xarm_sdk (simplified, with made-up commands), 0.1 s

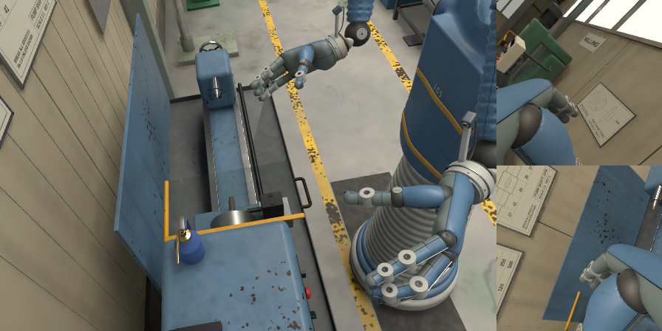R 678 -34 539, 67 74 -9, 65 -64 -41, 154, tips 26 -17 196, 37 167 199, 7 168 200, -22 168 194. L 628 608 680, 98 -8 -18, -10 -99 -9, 154, tips 26 17 196, 37 -167 199, 7 -168 200, -22 -169 194. Camera 817 930 1316, 0 -64 -76, -98 14 -11
right.set_servo_cartesian([677.5, -33.8, 538.6, -102.6, -64.9, -30.5])
right.set_gripper_position(850)
right.move_thumb(26.3, -17.3, 196.4)
right.move_index(37.1, 167.0, 198.5)
right.move_middle(7.0, 167.8, 199.6)
right.move_ring(-22.1, 168.4, 193.7)
left.set_servo_cartesian([627.7, 608.4, 680.0, -152.3, -78.5, -33.1])
left.set_gripper_position(850)
left.move_thumb(26.4, 17.3, 196.4)
left.move_index(37.1, -167.0, 198.5)
left.move_middle(7.0, -167.6, 199.6)
left.move_ring(-22.1, -168.6, 193.6)

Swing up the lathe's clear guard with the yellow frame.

right.set_servo_cartesian([677.3, -33.6, 539.1, -102.6, -64.9, -30.5])
right.move_middle(6.9, 166.3, 199.6)
left.set_servo_cartesian([627.8, 608.7, 679.7, -152.3, -78.5, -33.1])
